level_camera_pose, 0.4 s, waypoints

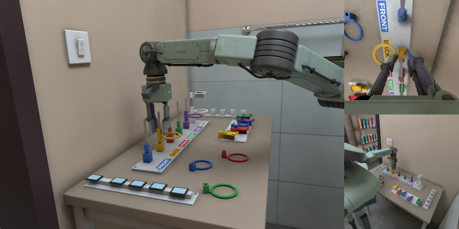R -56 233 821, 0 100 0, -93 0 37, 30. Base. Camera 324, -1 22 97, 100 5 0
R486558455500600500407500537030 B500500500

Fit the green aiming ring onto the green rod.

R486541455
